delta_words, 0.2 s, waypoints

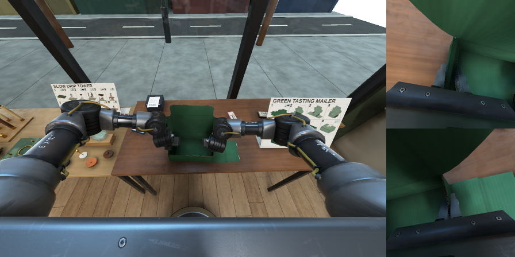R 109 665 411, 3 84 54, 100 1 -6, 3. L -120 651 400, 5 90 43, 100 -2 -6, 22. Base. Head 0 52. Camera 696, 0 79 62, 100 0 0

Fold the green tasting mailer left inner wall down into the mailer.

R down 4 near 1 tipaway 0 close 3 L left 5 down 4 away 2 tipnear 1 tipleft 1 close 9 B499500500
